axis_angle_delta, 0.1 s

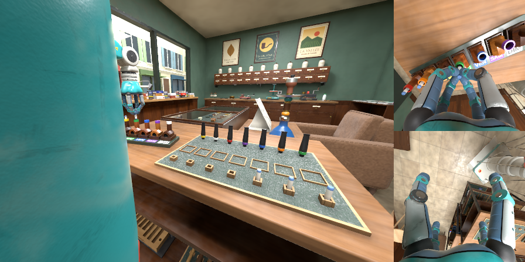R 341 -299 1128, 0 1 -100, 0 100 1, 126, tips 0 -73 123, 72 0 123, 0 72 123, -72 0 123. L 197 715 983, 2 1 -100, 89 -47 1, 4, tips 0 9 122, 9 0 123, 0 -8 123, -9 0 123. Base. Head 58 16. Camera 126 79 1066, 50 82 -28, 85 -53 0

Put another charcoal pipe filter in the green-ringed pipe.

right position: 0.0 0.0 0.0
left position: 0.0 0.0 -0.7; rotation: 0.52 -0.44 -0.73 0.2; gripper: 0.0; thumb: 0.0 -0.5 -0.2; index: -0.8 0.0 -0.4; middle: 0.0 0.9 -0.5; ring: 0.9 0.0 -0.5
base: 0.0 0.0 0.0
